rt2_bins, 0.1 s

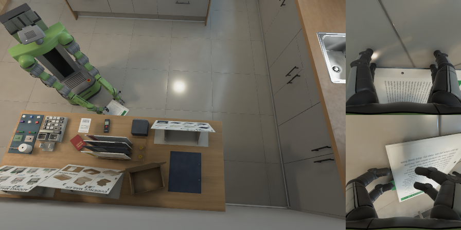R 517 41 16, 24 39 -89, -25 91 33, 47, tips 18 -33 130, 18 30 131, -18 30 131, -18 -30 131. L 476 259 13, 0 0 -100, 96 28 0, 126, tips 18 74 147, 18 -74 147, -18 -74 147, -18 74 147. Base. Camera 1731 85 2199, -27 24 -93, 66 75 0

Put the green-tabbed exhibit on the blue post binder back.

0 128 130 128 128 128 128 165 128 128 128 128 128 128 128 128 128 128 128 128 128 128 128 128 128 128 0 128 128 128 128 128 128 128 128 128 128 128 128 128 128 128
